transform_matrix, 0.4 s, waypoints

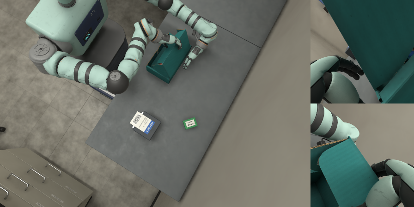R 448 156 980, 25 9 -96, 90 35 27, 54, tips 12 8 105, 17 77 105, 4 73 105. L 556 175 841, 1 -35 -94, 11 93 -35, 70, tips 13 2 104, 17 -80 105, 4 -81 105. Base. Camera 597 -277 1888, -8 14 -99, 87 50 0
right matrix: -0.359 0.899 0.252 0.448 0.933 0.347 0.093 0.156 -0.004 0.268 -0.963 0.980; gripper: 0.054; thumb: 0.012 0.008 0.105; index: 0.017 0.077 0.105; middle: 0.004 0.073 0.105
left matrix: -0.993 0.114 0.005 0.556 0.105 0.931 -0.350 0.175 -0.045 -0.347 -0.937 0.841; gripper: 0.070; thumb: 0.013 0.002 0.104; index: 0.017 -0.080 0.105; middle: 0.004 -0.081 0.105
base: 0.000 0.000 0.000

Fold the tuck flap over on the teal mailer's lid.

right matrix: -0.366 0.778 0.511 0.419 0.931 0.304 0.204 0.156 0.003 0.550 -0.835 0.933; gripper: 0.031; thumb: 0.014 0.033 0.100; index: 0.017 0.060 0.105; middle: 0.004 0.064 0.104
left matrix: -0.993 0.114 0.006 0.556 0.105 0.931 -0.350 0.174 -0.045 -0.347 -0.937 0.842
